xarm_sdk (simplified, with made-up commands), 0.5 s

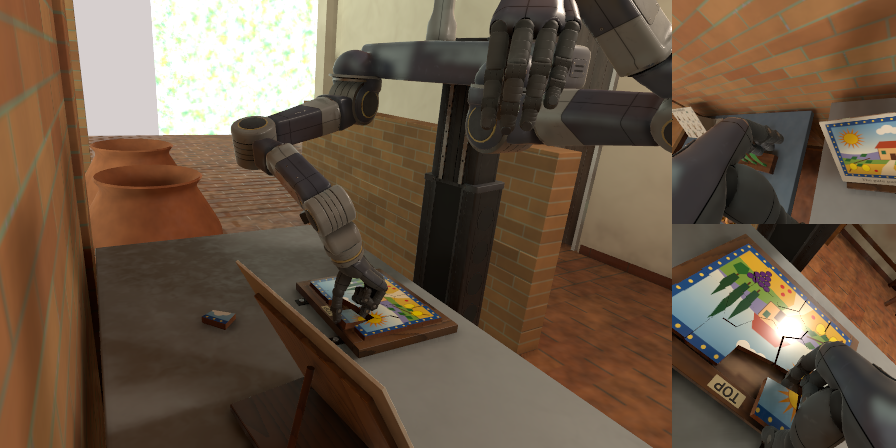R 315 105 33, 18 -3 -98, -98 7 -18, 27, tips 15 18 124, 15 74 126, 7 45 63, -10 43 56, -22 42 51. L 402 411 443, 0 0 -100, -87 -50 0, 96, tips 15 12 123, 21 -106 124, 4 -106 125, -13 -107 122, -28 -104 102. Base. Camera 829 689 475, -59 -74 -32, -79 61 6
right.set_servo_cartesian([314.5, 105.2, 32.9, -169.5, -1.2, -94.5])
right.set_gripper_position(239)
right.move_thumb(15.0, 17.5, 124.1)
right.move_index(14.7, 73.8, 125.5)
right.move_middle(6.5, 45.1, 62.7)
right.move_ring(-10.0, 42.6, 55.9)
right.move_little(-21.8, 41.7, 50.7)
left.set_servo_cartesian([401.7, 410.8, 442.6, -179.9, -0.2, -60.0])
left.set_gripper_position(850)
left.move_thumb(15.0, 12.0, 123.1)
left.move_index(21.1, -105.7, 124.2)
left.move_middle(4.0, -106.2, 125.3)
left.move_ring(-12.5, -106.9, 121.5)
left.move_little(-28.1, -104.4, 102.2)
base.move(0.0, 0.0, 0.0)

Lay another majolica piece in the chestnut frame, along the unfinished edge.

right.set_servo_cartesian([317.8, 102.8, 37.0, -179.0, -1.0, -94.2])
right.set_gripper_position(296)
right.move_thumb(14.8, 13.7, 124.4)
right.move_index(14.3, 78.0, 125.9)
right.move_middle(6.5, 44.3, 63.2)
right.move_ring(-10.5, 42.1, 56.4)
right.move_little(-21.4, 41.7, 50.6)
left.set_servo_cartesian([401.7, 410.9, 442.5, -179.8, -0.2, -60.0])
base.move(-0.1, 0.2, 0.0)
